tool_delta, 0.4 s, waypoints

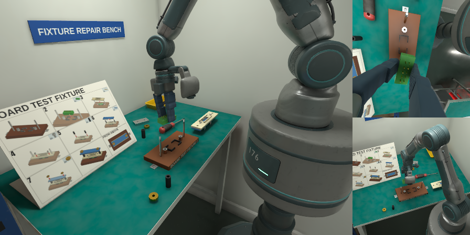R -22 314 654, 11 98 -14, 71 -18 -68, 30. Base. Camera 483, 0 43 90, 100 0 0

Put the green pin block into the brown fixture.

R540481572500505480496 B500500500
